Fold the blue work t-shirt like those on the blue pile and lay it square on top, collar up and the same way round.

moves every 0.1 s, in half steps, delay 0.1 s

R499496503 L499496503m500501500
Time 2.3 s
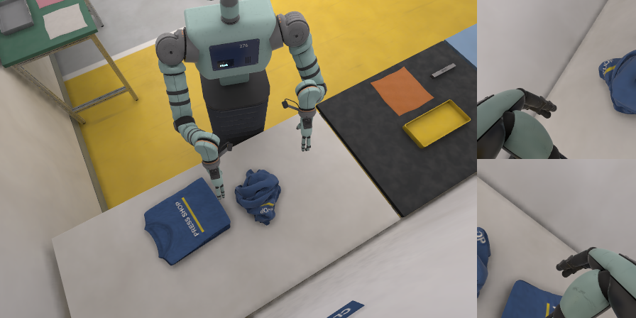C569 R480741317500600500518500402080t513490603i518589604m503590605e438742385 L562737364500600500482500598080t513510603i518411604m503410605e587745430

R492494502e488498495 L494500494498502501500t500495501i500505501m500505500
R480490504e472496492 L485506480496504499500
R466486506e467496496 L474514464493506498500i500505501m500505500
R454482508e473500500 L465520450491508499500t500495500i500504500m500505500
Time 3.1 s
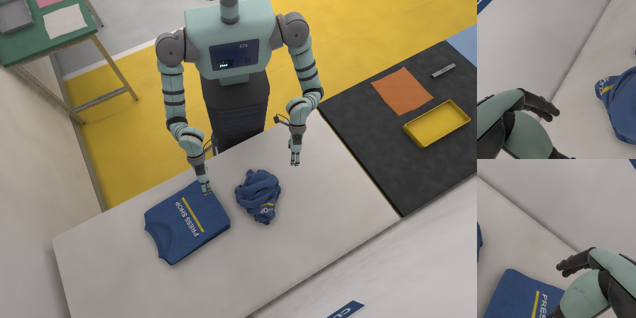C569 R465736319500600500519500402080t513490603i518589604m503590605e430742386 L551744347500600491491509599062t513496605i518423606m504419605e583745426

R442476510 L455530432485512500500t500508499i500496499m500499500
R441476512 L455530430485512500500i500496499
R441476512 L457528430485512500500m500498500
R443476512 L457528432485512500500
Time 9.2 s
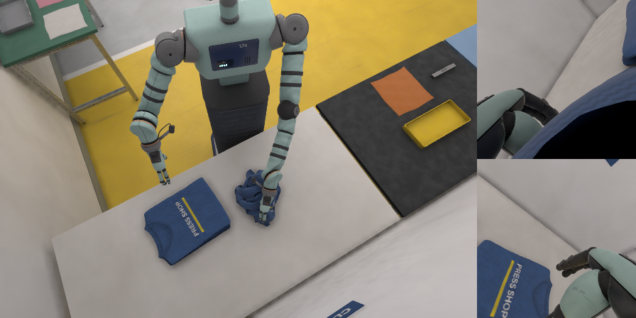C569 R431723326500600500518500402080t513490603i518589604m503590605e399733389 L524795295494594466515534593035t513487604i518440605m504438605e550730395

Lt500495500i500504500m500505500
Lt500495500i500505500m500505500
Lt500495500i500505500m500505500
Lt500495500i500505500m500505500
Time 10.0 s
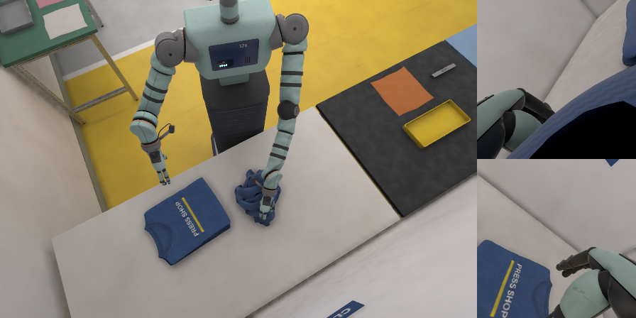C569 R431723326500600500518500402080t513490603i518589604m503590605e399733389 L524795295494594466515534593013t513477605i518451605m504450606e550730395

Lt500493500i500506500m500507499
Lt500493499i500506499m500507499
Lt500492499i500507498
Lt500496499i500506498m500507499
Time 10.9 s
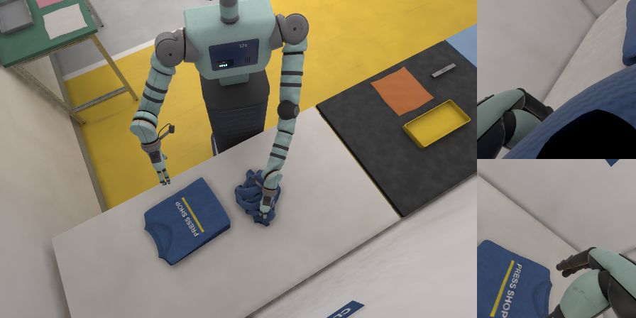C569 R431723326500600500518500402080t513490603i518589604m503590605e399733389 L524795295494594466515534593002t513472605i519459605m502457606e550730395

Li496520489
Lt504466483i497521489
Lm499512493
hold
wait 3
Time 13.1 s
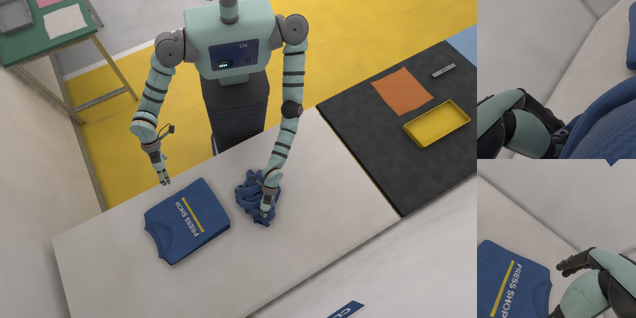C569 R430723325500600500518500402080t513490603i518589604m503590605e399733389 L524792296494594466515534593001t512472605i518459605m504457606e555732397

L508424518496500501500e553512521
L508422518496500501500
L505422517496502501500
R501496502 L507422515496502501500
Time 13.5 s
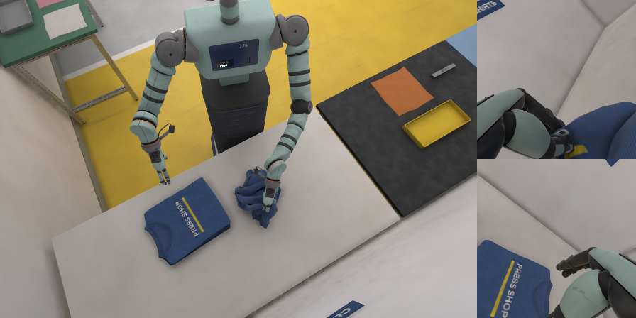C569 R431723326500600500518500402080t513490603i518589604m503590605e399733389 L526777299494593464515537592001t512472605i518459605m504457606e566736402

L507424517496500499500
L507426517496500499500
L506442513496500501500
L505458509
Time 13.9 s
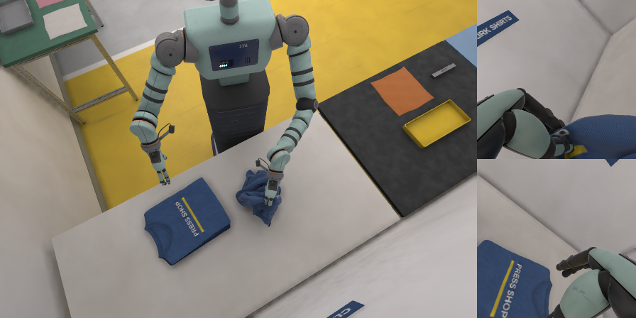C569 R431723325500600500518500402080t513490603i518589604m503590605e399733389 L528759303494592460515540590001t512472605i518459605m504457606e572736404

L504478505498500501500
hold
L501496502
hold
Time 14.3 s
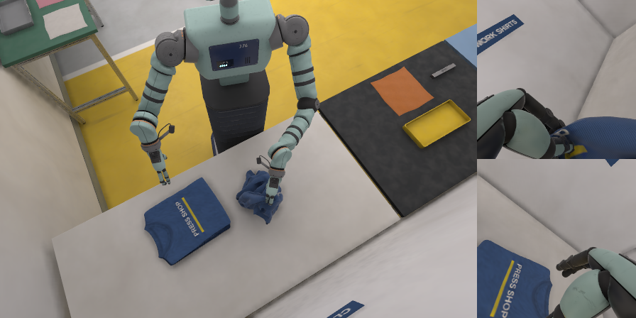C569 R431723325500600500518500402080t513490603i518589604m503590605e399733388 L528755303493591460515541590001t512472605i518459605m504457606e573735405

hold
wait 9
R504496505497496499500 L505480509498500501500
R509494508493490498500 L509462516494500502500
R514494510491484497500 L512446524492500501500
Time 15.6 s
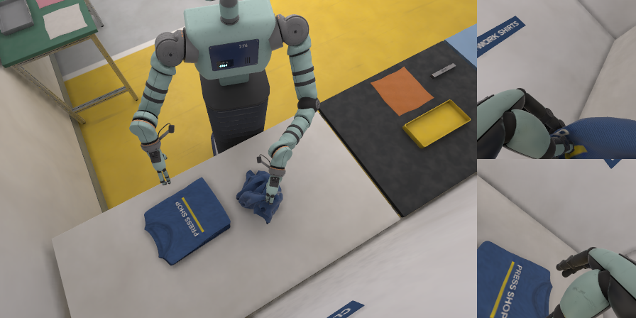C569 R431723326501600499521499402080t513490603i518589604m503590605e399734389 L528753304493591459515542590001t512472605i518459605m504457606e574735405

R516494512490480495500 L513432527490500501500e526496509
R518494511489478493500 L515422529490500501500
R518494511487478493500 L513416529488500502500
R518494511487476493500 L514416531488500502500
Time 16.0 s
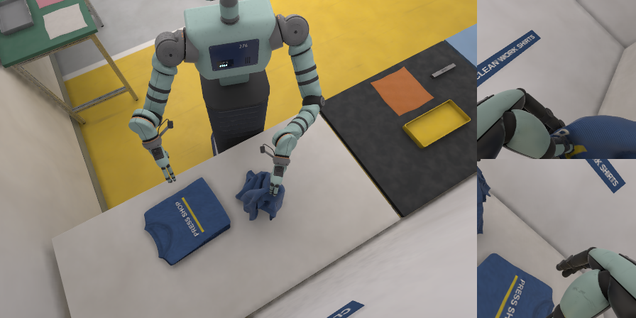C569 R435722327506599491535490407080t513490603i518589604m503590605e403738391 L531738309492587452515549586001t512472605i518459605m504458606e579735407

R518494511487476493500 L514414531488500502500
R518494511487476493500e526518511 L513414527488500502500
R516494512487476493500e526516511 L511414528488500502500
R516494512487476493500e522514510 L511414528488500502500
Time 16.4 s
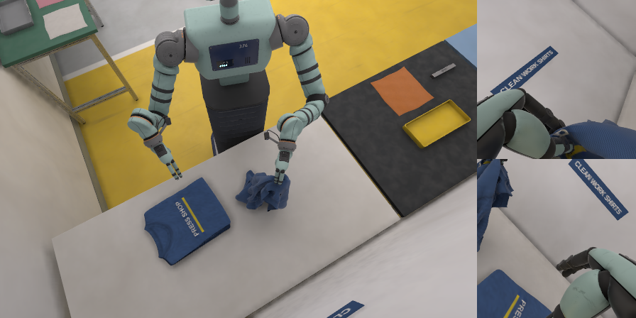C569 R439721329513598483551479417080t513490603i518589604m503590605e407742394 L534719315491582444514557581001t512472605i518459605m504458606e583734408

R516494512487476493500e519512509 L510414526488500502500
R516494510487476492500 L510412524488500502500
R516494510489476491500 L508412525488500502500
R514494510490476488500 L507414523488500502500
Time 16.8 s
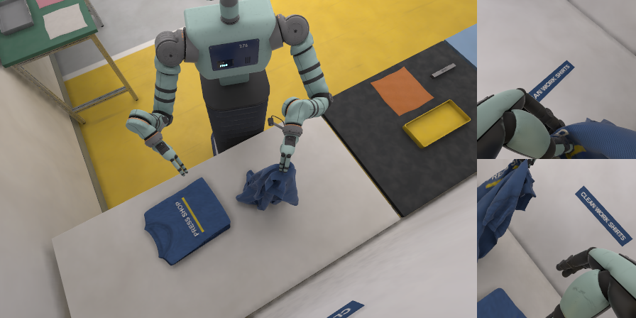C569 R442720330522595477564468430080t513490603i518589604m503590605e411745396 L536700320490577437513564576001t512472605i518459605m504458606e585729405

R514494510491476486500 L507414523488500502500
R514494510491476484500e518508505 L505412523488500502500e509464476
R513494508491476484500e522508503 L507412521488500502500e509460474
R513494508491476486500 L507410521488500502500e504460473
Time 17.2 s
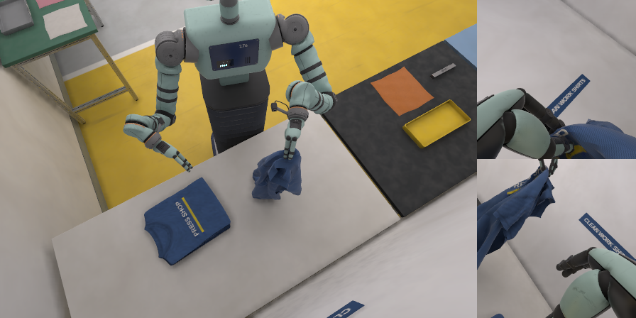C569 R446720332534591475571458443080t513490603i518589604m503590605e414747398 L537684324489572431512570571001t512472605i518459605m504458606e587723400

R511494509491478486500 L507410521488500502500e502458472
R511494509491478484500 L505410522486500502500e502456472
R512496511491476484500 L502412520486500502500e500454473
R511496509491478486500 L502416518488500502500e498452475
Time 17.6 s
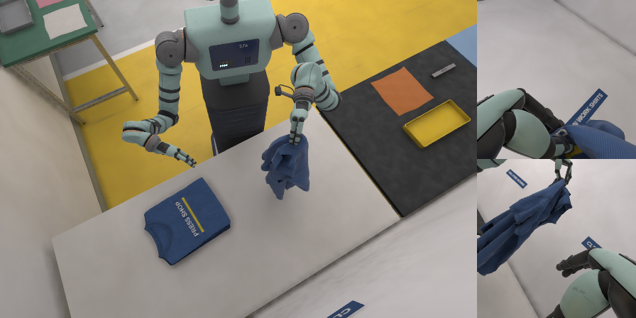C569 R449719333551583477574444462080t513490603i518589604m503590605e417748398 L539662328487564424511577563001t512472605i518459605m504458606e587713394

R511494507492480488500 L503424516490500501500
R508494506495484491500 L502438514492498502500m500512493
R506496506496488493500 L501454510494500502500
L502474506496500499500
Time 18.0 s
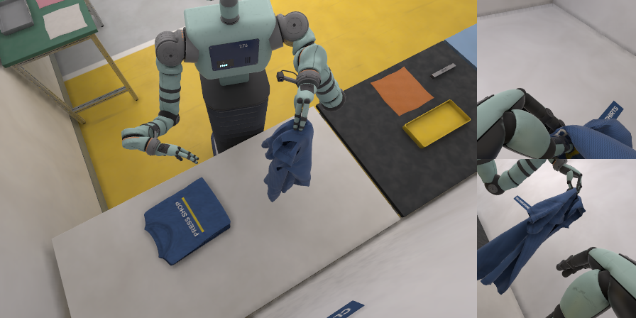C569 R451718334560577480573436475080t513490603i518589604m503590605e418748398 L539647331487559420509581558001t512472605i518459605m504458606e587703389

hold
hold
hold
hold
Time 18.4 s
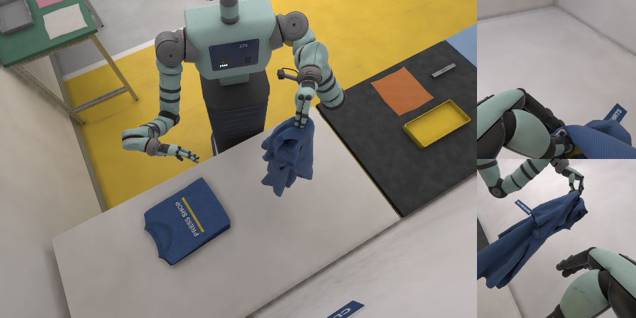C569 R452718335562576481573435477080t513490603i518589604m503590605e418748398 L539646331487558419510582557001t512472605i518459605m504458606e587701389

hold
L499498504
hold
hold
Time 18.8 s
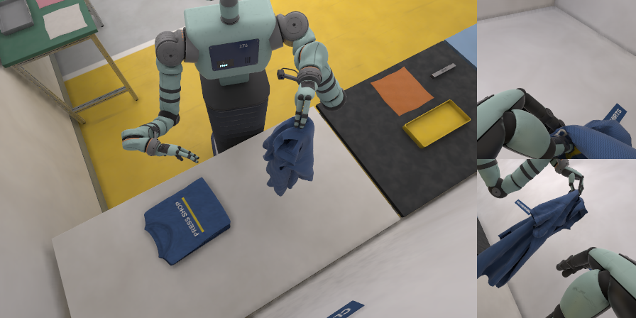C569 R452718335561576481573436477080t513490603i518589604m503590605e418748398 L539646331487558419510582557001t512472605i518459605m504458606e587701389

hold
hold
hold
hold
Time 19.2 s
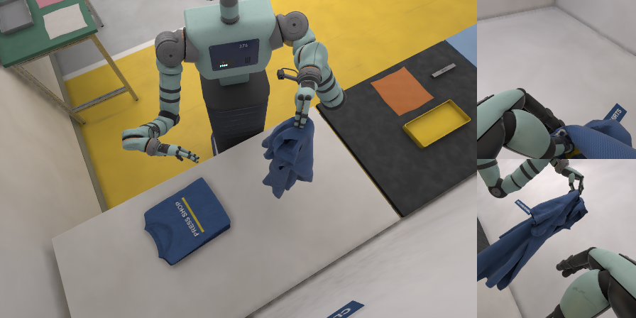C569 R452718335561576481573436477080t513490603i518589604m503590605e418748398 L539646331487558419510582557001t512472605i518459605m504458606e587701389

hold
hold
hold
hold
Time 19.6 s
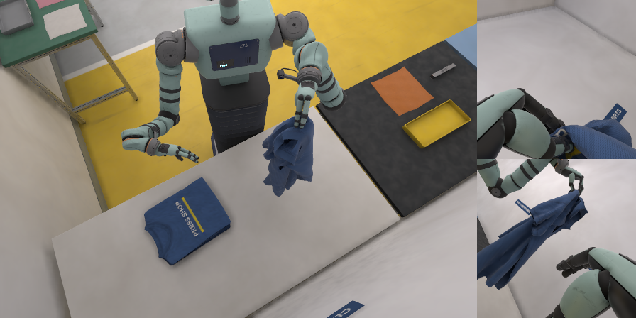C569 R452718335561576481573436477080t513490603i518589604m503590605e418748398 L539646331487558419510582557001t512472605i518459605m504458606e587701389

hold
hold
hold
hold
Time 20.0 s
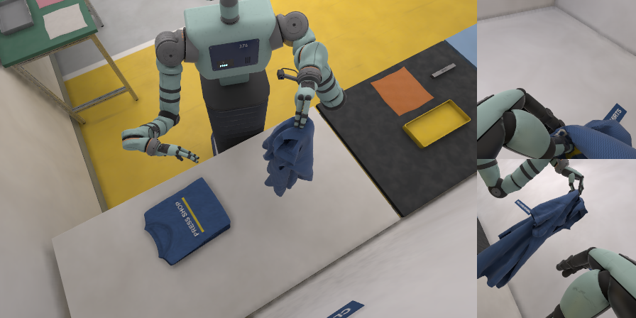C569 R452718335561576481573436477080t513490603i518589604m503590605e418748398 L539646331487558419510582557001t512472605i518459605m504458606e587701389

hold
hold
hold
hold
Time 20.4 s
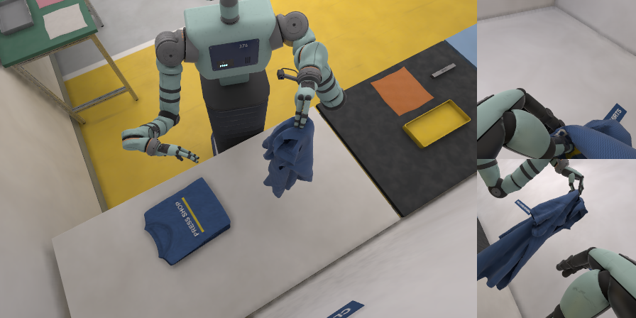C569 R452718335561576481573436477080t513490603i518589604m503590605e418748398 L539646331487558419510582557001t512472605i518459605m504458606e587701389

hold
hold
hold
L499496503
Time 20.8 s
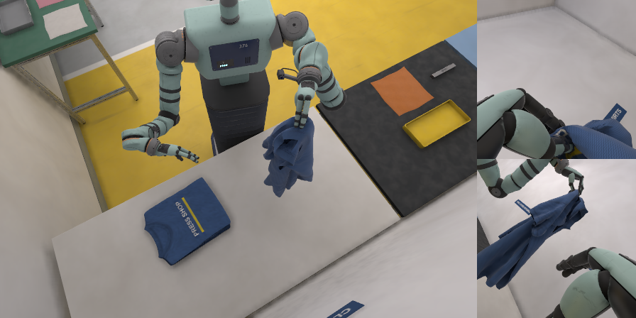C569 R452718335561576481573436477080t513490603i518589604m503590605e418748398 L539646331487558419510582557001t512472605i518459605m504458606e587701389

hold
hold
hold
hold
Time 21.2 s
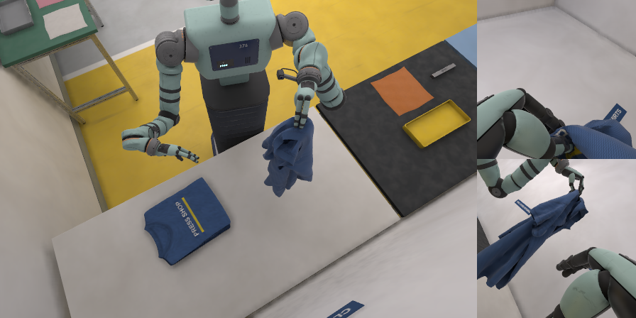C569 R452718335561576481573436477080t513490603i518589604m503590605e418748398 L539646331487558419510582557001t512472605i518459605m504458606e587701388

hold
hold
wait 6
R507502502505502496500 L501492504
R515508501510504493500 L501488504498500501500
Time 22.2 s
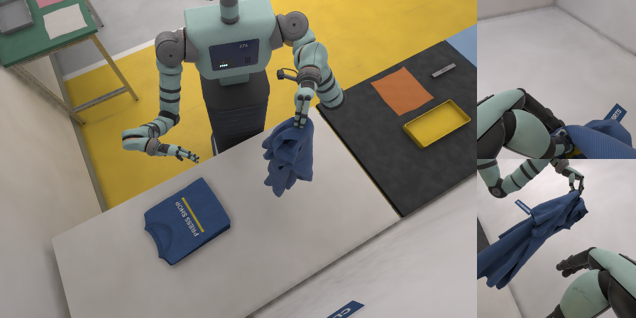C569 R452718335562576481573435476080t513490603i518589604m503590605e418748398 L539646331487558419510582557001t512472605i518459605m504458606e587701388

R522514503515506489500e515510514 L501482504
R528520504521506487500e509512522 L499478504498500501500
R530522503524508484500e508512525 L500474506
R532524502526510483500e509514529 L499474504498500501500
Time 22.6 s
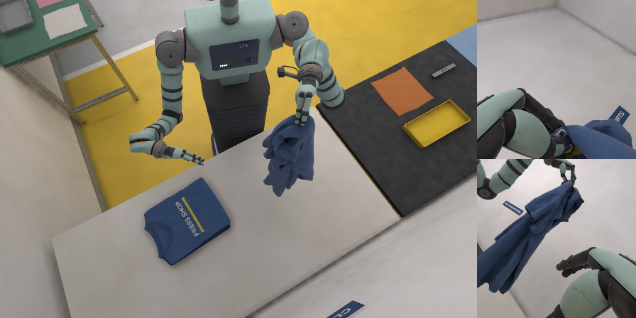C569 R457722335568573488565433464080t513490603i518589604m503590605e421750401 L539642331487557419509582556001t512472605i518459605m504458606e586699388

R535526504528510483500e509514529 L499474504
R535526504528510483500e507512529 L501472504498500501500
R534526502526510483500e507510527 L501472504496500501500
R534526502526510483500e508510527 L501474504
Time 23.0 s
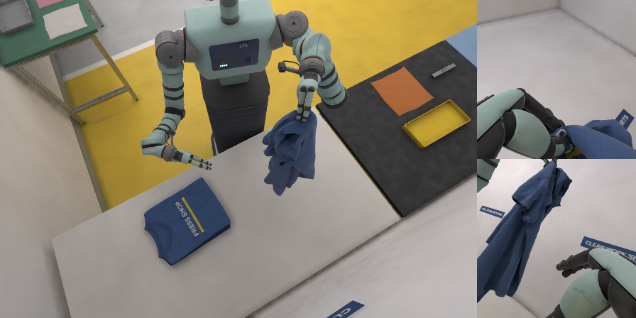C569 R465728335577564497553435446080t513490603i518589604m503590605e423753408 L539637331486556418509583555001t512472605i518459605m504458606e586695386

R535526504526510483500e507510527 L501474504498500501500
R535526504526508483500e506508525 L499474504
R533526504526508483500e506508525 L499474504497500499500
R533526504528510483500e506506525 L499472503496500499500
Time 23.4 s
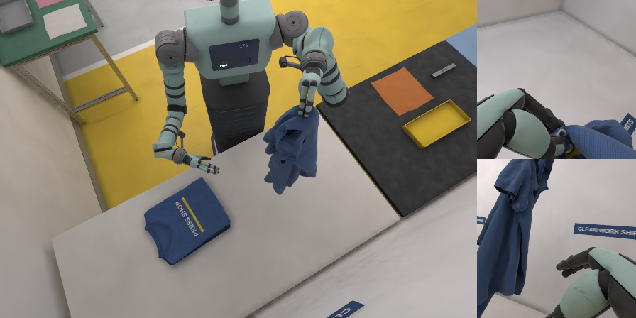C569 R473734335584553504541441430080t513490603i518589604m503590605e424755414 L539632331486555417509584554001t512472605i518459605m504458606e585691385

R535526504526510483500e505506523 L499472504
R535526504526510483500e505506522 L499474504498500501500
R535526504526510483500e504506520 L501474504498500501500
R535526504526510483500e504504520 L501474504496500501500
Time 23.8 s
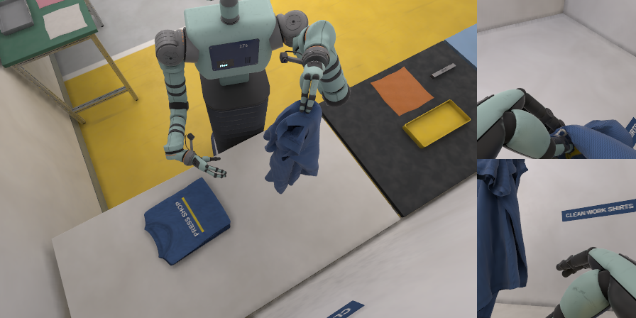C569 R481740335591540507528453416080t513490603i518589604m503590605e425756419 L539627331486553417509585553001t512472605i518459605m504458606e584687384

R535526504528510483500e504502518 L499472504
R533526506528510483500e505502515 L499472503
R533526506526510483500e504502513 L499474504498500501500
R535526504526510483500e506502511 L499474504
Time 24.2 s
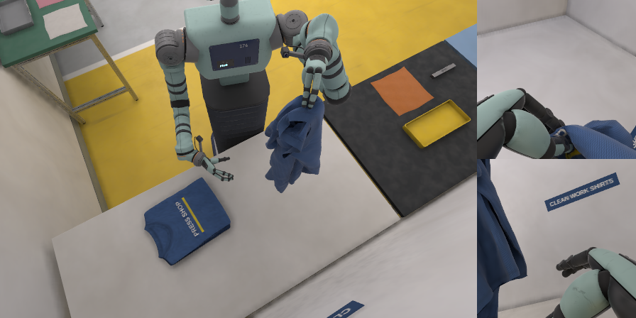C569 R489746336596526507516469406080t513490603i518589604m503590605e426757423 L539621331486552416508585551001t512472605i518459605m504458606e583683383

R535526504526510483500e507502508 L499474504498500501500
R533526504526508483500e506502506 L499474504496500501500
R531526505525508486500e503500503 L501474502
R529522505523508486500e501500502 L499476503
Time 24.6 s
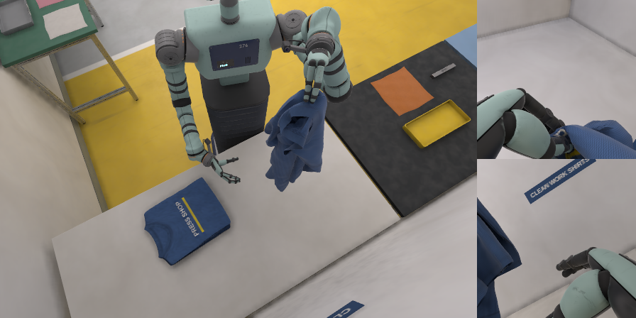C569 R497752336599512505506487401080t513490603i518589604m503590605e428758426 L539616331485551415507586550001t512472605i518459605m504458606e583679383

R525518505519508488500e503500501 L499480504497500499500
R516512503514506491500e502500499 L499486504
R507504502
hold
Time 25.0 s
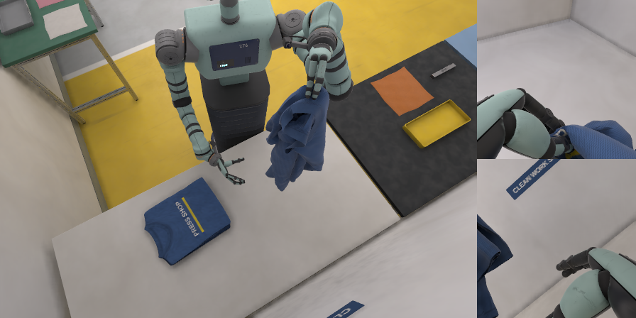C569 R502756336600503501501500400080t513490603i518589604m503590605e428758426 L539613331485550415508587549001t512472605i518459605m504458606e582677382

hold
hold
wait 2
L497494505
hold
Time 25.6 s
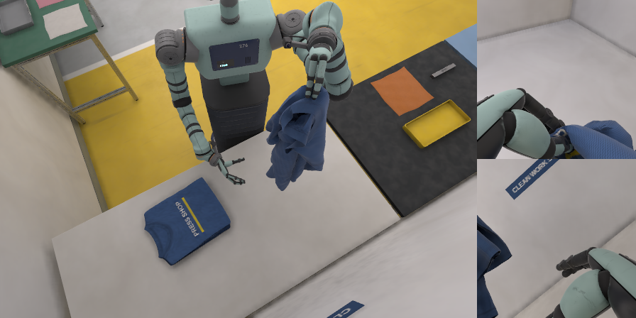C569 R502756336600504501501500400080t513490603i518589604m503590605e428758426 L539613331485550414508587549001t512472605i518459605m504458606e582676382

hold
L499498503
hold
hold
hold
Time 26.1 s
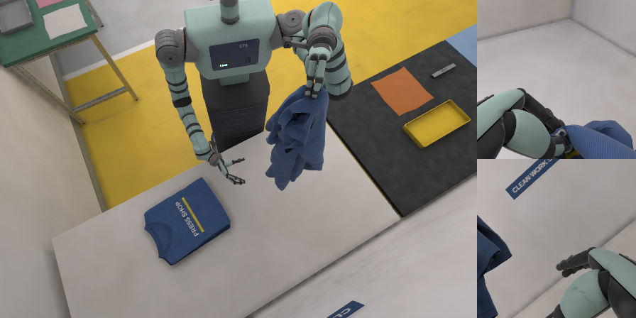C569 R502756336600504501501500400080t513490603i518589604m503590605e428758426 L539613331485550414508587549001t512472605i518459605m504458606e582676382

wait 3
R502496499500496500500t500502501i500498501m500498500 L498496507500504500500
R505496496500492500500t500505501i500495501m500495500e483496472 L498496507500508500500
R508498493500486500500e477492459 L497496509500514500500
R510498493500482500500t500503501m500499500e483490453 L495496510500518500500
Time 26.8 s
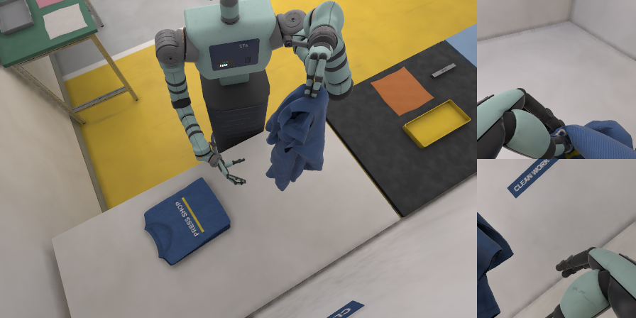C569 R503756336600504504504500400080t513492604i518587605m503588605e426757423 L539613331483550415509587549001t512472605i518459605m504458606e582677383

R513496489501482502500t500508501i500496501m500498500 L495496512500520500500
R515496489499480503500t500501500i500499500m500498500 L493498513500522500500
R515496489498478501500t500504501i500497501 L493498513500524500500
R515496489500480500500t500497499i500501499 L493498513500524500500
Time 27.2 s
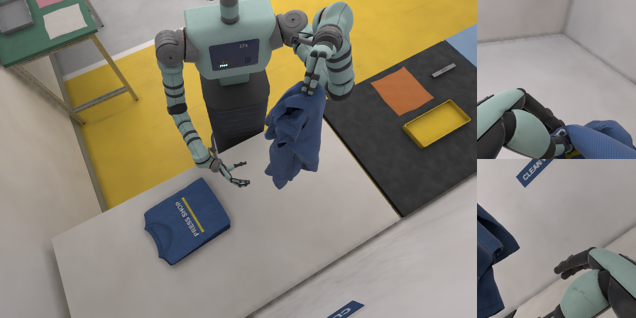C569 R505756334599504516516500401073t513498605i518582606m503585605e424755413 L538613333472550418516587548001t512472605i518459605m504458606e584678383

R515496489501480502500 L494496514500522500500
R515496489499480503500 L493496513500522500500
R516496491499478503500i500501500 L493498513500522500500
R516498491501478502500 L493498513500524500500
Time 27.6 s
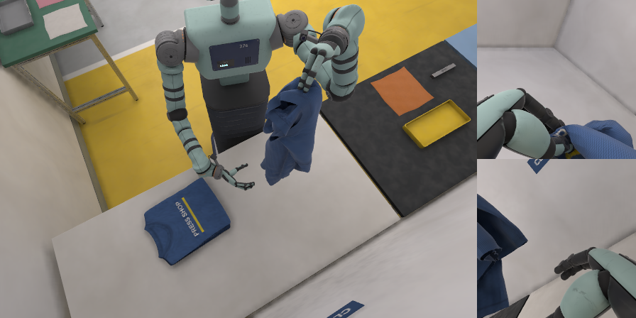C569 R509756331594505533533499406074t513496604i518583605m503584605e426752403 L536613336457550425525587544000t512472605i518459605m504458606e585680384

R517498488501480502500 L493496513500524500500
R517496488499480503500 L493496513498522501500
R516496491498480501500 L493498511500520500500
R514496491500482500500 L493496511500520500500
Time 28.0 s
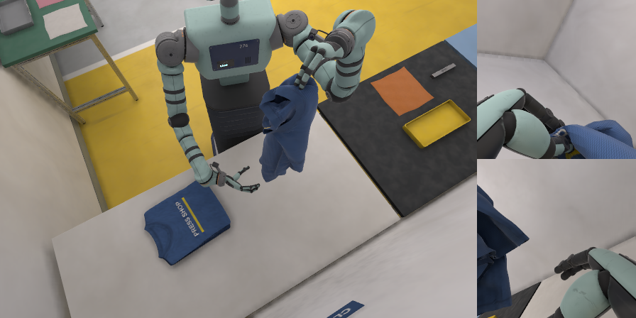C569 R513756329587506548548500412075t513495604i518583605m503584605e430747393 L534613338444550433532587539000t512471605i518459605m504458606e585681384

R511496494501486502500 L495496510500516500500
R506496498499490503500 L494498508500512500500
R502496499
hold
